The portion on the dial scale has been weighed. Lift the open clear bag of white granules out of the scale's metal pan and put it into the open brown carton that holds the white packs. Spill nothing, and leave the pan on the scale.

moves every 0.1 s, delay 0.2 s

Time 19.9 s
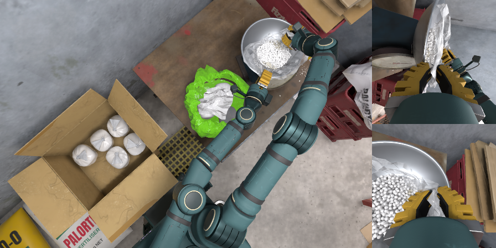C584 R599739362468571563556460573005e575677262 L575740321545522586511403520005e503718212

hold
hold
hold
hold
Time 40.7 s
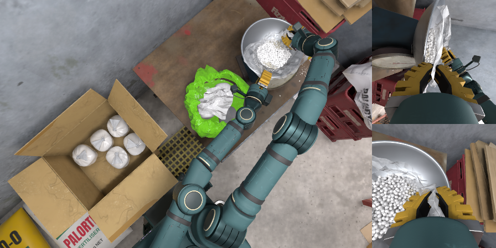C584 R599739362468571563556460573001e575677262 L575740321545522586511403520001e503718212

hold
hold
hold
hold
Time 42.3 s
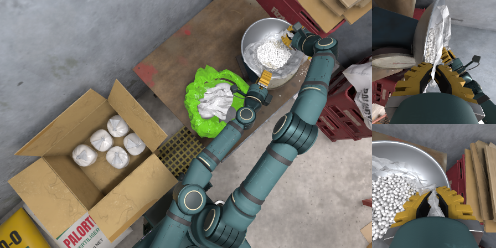C584 R599739362468571563556460573001e575677262 L575740321545522586511403520001e503718212

hold
hold
hold
hold
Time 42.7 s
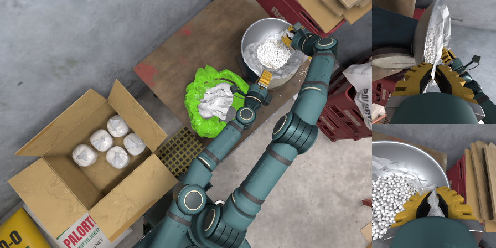C584 R599739362468571563556460573001e575677262 L575740321545522586511403520001e503718212

hold
hold
hold
hold
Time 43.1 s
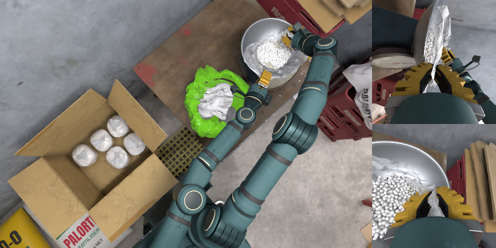C584 R599739362468571563556460573001e575677262 L575740321545522586511403520001e503718212

hold
hold
hold
hold
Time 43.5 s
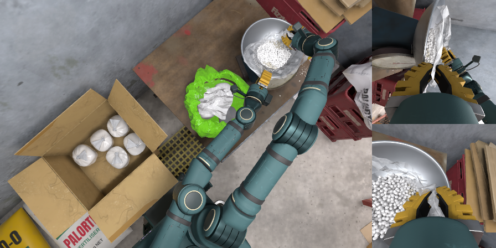C584 R599739362468571563556460573001e575677262 L575740321545522586511403520001e503718212

hold
hold
hold
hold
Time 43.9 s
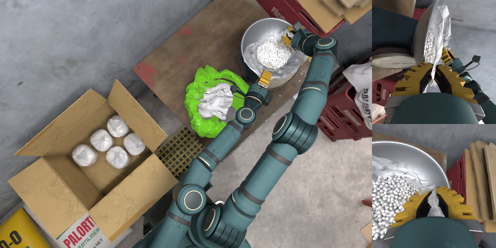C584 R599739362468571563556460573001e575677262 L575740321545522586511403520001e503718212

hold
hold
hold
hold
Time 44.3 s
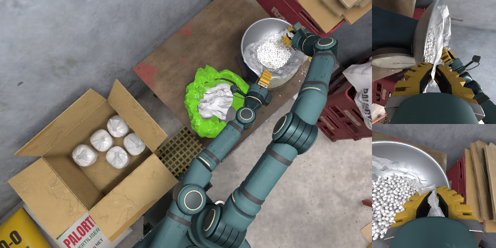C584 R599739362468571563556460573001e575677262 L575740321545522586511403520001e503718212

hold
hold
hold
hold
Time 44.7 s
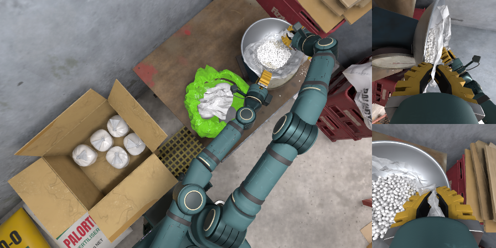C584 R599739362468571563556460573001e575677262 L575740321545522586511403520001e503718212

hold
hold
hold
hold
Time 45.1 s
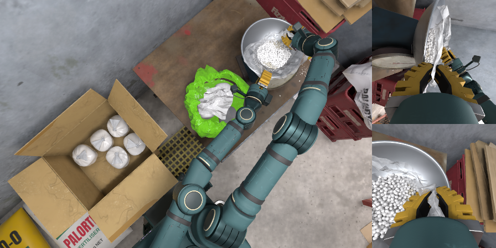C584 R599739362468571563556460573001e575677262 L575740321545522586511403520001e503718212

R500500500500500500506 L500500500500500500506
hold
hold
hold
